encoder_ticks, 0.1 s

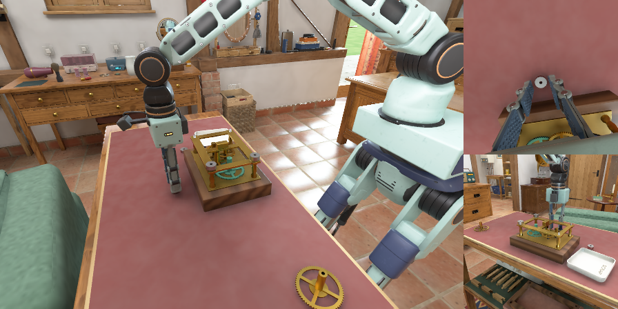R joints 12 56 1 68 -1 56 -15, 645 -123 53, 0 0 -100, 8 -100 0, 34. Torso joints 374. Base. Camera 673 398 428, -29 -81 -52, -94 35 -1
2182,2686,2059,2821,2036,2685,1876,34,374,0,0,2048

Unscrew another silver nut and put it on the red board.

2170,2637,2037,2837,2057,2719,1961,34,374,0,0,2048
